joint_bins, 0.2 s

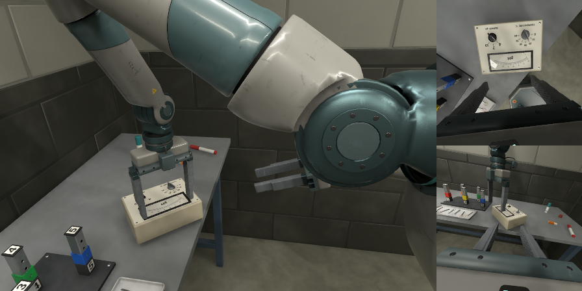R joints 52 4 -84 106 -132 30 5, 396 342 152, -4 95 -31, 100 4 0, 60. L joints -8 125 -42 127 -84 31 68, 305 575 120, 0 1 -100, 71 -70 -1, 120. Torso joints 750. Camera -230 322 567, 88 18 -45, 19 -98 -4

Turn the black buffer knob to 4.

128 128 128 128 128 128 128 120 115 112 134 122 106 128 141 239 128
